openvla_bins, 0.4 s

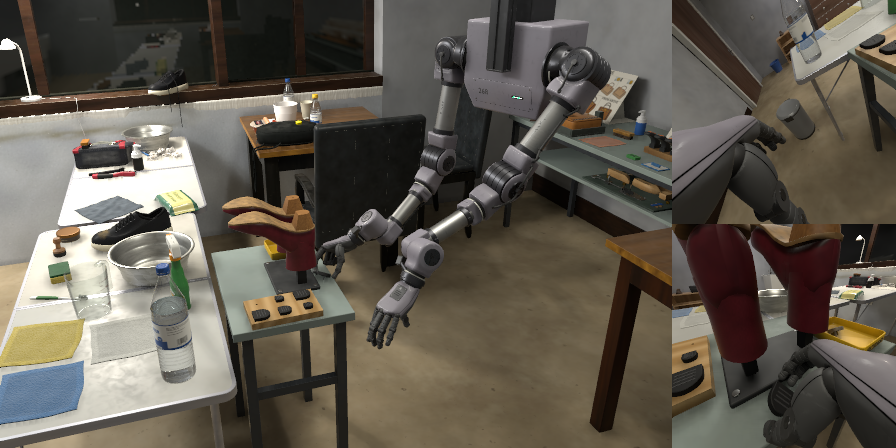R -34 156 1950, -30 94 -15, -86 -20 48, 54, tips 15 12 124, 24 81 126, 5 82 125, -11 40 66, -27 38 59. L 139 277 1555, 2 91 41, 80 -26 54, 96, tips 15 12 123, 26 -105 124, 5 -106 125, -16 -106 122, -40 -102 103. Base. Camera 958, -2 -91 -41

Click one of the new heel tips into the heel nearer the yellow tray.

128 128 128 128 128 128 87 128 138 128 127 118 128 128 118 128 128 128 128 128 128 128 128 128 128 128 128 128 255 128 128 128 128 128 128 128 128 128 128 128 128 128 128 128 128 128 128
